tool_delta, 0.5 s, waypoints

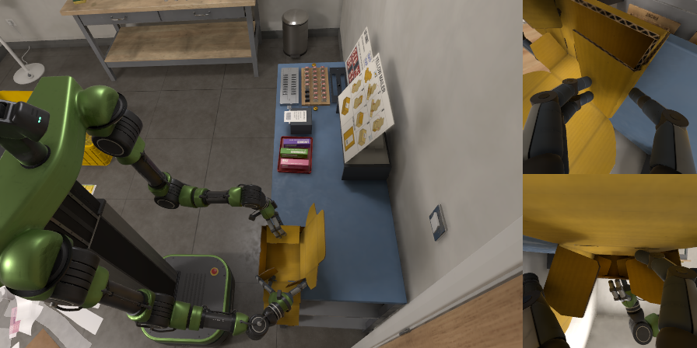R -28 1324 374, 12 44 89, -99 13 7, 126, tips 0 -104 127, 12 43 147, -12 104 128. L -31 1278 557, 46 75 -48, -1 54 84, 51, tips 0 36 145, 12 -33 147, -12 -31 147. Base. Camera 2155, -7 83 55, 100 9 0

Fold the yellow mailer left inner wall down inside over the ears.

R506502505501501498500t500500500i500498500m500500500 L494506491535502480498t500498500i500502500m500500500 B500500500
